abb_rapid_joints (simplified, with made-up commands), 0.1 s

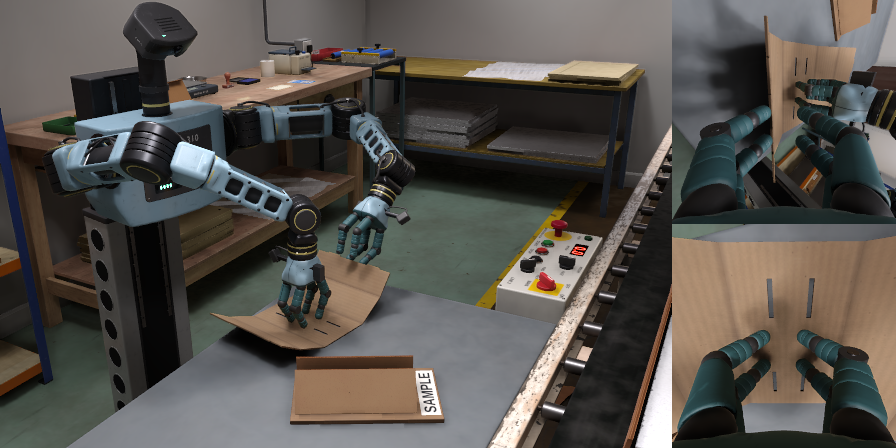R joints 109 0 -131 75 -56 59 148, 496 0 18, 0 0 -100, -1 100 0, 27, tips 19 -22 131, 19 21 131, -19 21 131, -19 -24 131. L joints 94 59 -104 94 -46 58 -72, 496 156 100, 0 -70 -71, 0 -71 70, 26, tips 18 21 131, 19 -21 132, -19 -21 132, -19 21 131. Torso joints 595. Base. Camera 1392 -912 708, -62 70 -36, 75 66 -2
T_ROB_R: MoveAbsJ [109.4,0.1,-131.3,75.5,-56.1,58.8,147.7], v10, fine, tool0;
T_ROB_R: g_MoveTo 27.0;
T_ROB_R: Set_thumb [18.5,-21.8,131.3];
T_ROB_R: Set_index [18.6,21.4,131.2];
T_ROB_R: Set_middle [-18.6,21.4,131.3];
T_ROB_R: Set_ring [-18.6,-23.6,131.5];
T_ROB_L: MoveAbsJ [93.8,59.1,-103.9,94.2,-46.3,58.4,-71.6], v10, fine, tool0;
T_ROB_L: g_MoveTo 26.5;
T_ROB_L: Set_thumb [18.4,21.2,131.0];
T_ROB_L: Set_index [18.6,-21.5,131.5];
T_ROB_L: Set_middle [-18.6,-21.3,131.8];
T_ROB_L: Set_ring [-18.6,21.5,131.1];
Set_torso [594.9];
Set_base [0.0,0.0,0.0];

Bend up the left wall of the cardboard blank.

T_ROB_R: MoveAbsJ [108.7,-0.4,-131.5,74.7,-56.1,58.9,147.5], v40, fine, tool0;
T_ROB_R: g_MoveTo 35.1;
T_ROB_R: Set_thumb [18.7,-21.5,131.3];
T_ROB_R: Set_index [18.6,29.9,133.2];
T_ROB_R: Set_middle [-18.6,29.9,133.2];
T_ROB_R: Set_ring [-18.6,-20.7,131.5];
T_ROB_L: MoveAbsJ [103.6,52.4,-108.5,96.4,-52.2,59.8,-58.3], v400, fine, tool0;
T_ROB_L: g_MoveTo 25.2;
T_ROB_L: Set_thumb [18.4,21.4,131.1];
T_ROB_L: Set_index [18.6,-20.6,131.8];
T_ROB_L: Set_middle [-18.6,-19.3,130.8];
T_ROB_L: Set_ring [-18.6,21.7,131.4];
Set_torso [591.1];
